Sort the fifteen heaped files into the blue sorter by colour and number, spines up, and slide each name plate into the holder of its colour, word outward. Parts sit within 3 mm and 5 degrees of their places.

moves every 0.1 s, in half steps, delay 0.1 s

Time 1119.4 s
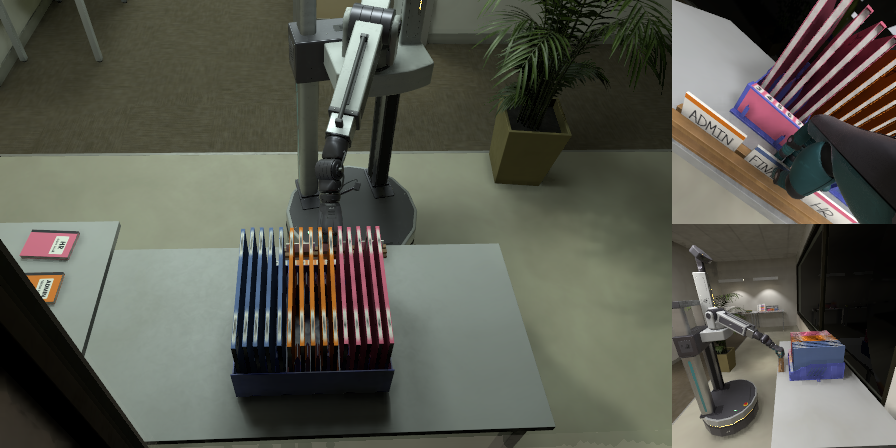C550 R509832505501600491505491401002t515539622i524555621m506556623r491531578l482532571e510774558

Rt501505498i499498500m500499499r500500499l501500500
Rt501510495i499497499m499497497r500499497l501500497
Rt502514494i499495498m499496497r500499496l502499496
Rt501512495m499495497r500499496
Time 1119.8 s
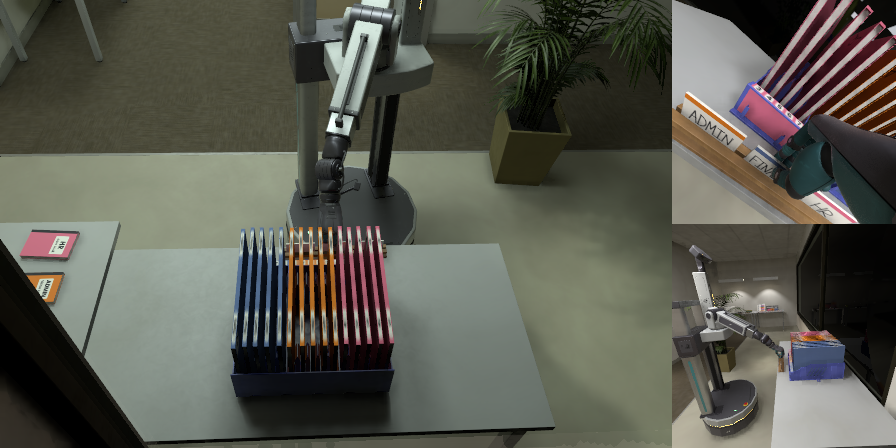C550 R509832505501600491505491401001t515539622i523555621m506555623r491531578l482532570e510774558

R500496500r500499496l502499496
R500480498r500499496l501499496
R494460497r500499496
R472442494494500501500r500499496l501500496
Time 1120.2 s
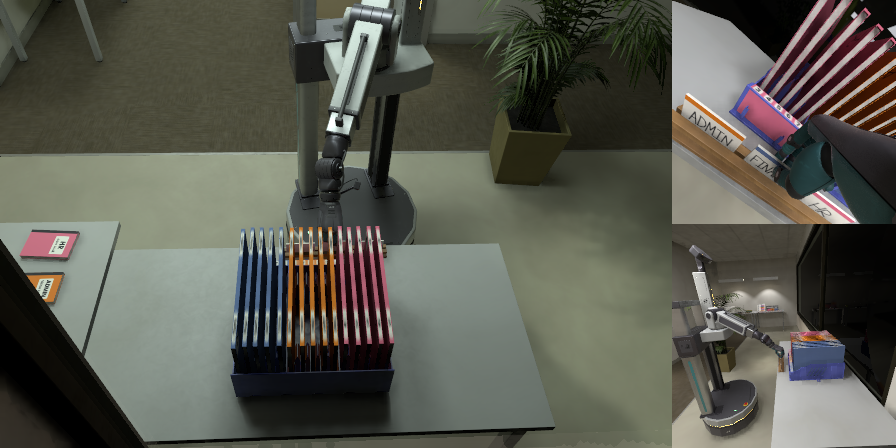C550 R509829504501600491505491401000t515540621i523555621m506555622r492529573l483530564e510771558

R443436487488500501500i499494499r500499496l501500496
R411456482482500498500
R388480476476500498500r500499496l500500497
R376498475472502500500
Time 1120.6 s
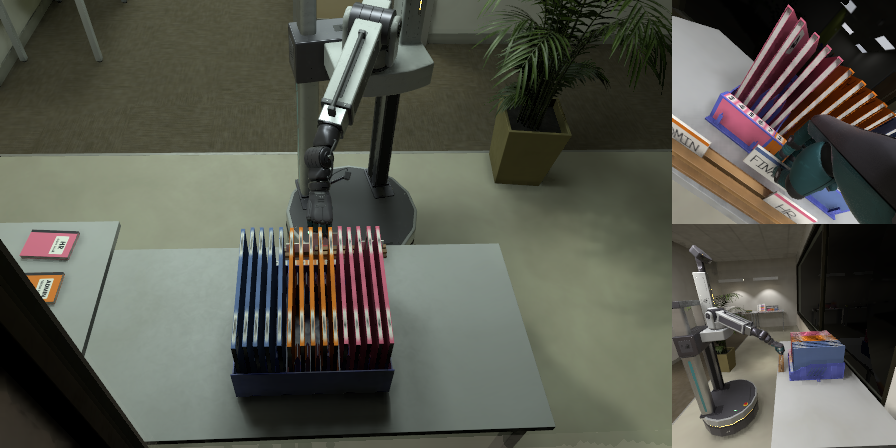C550 R495818502501598481505481402000t515540621i523555621m506555622r492528569l484530559e496766559

R374502475472502500500r500500496
R376502475474502500500
R380504475474502500500
R410518476480502500500
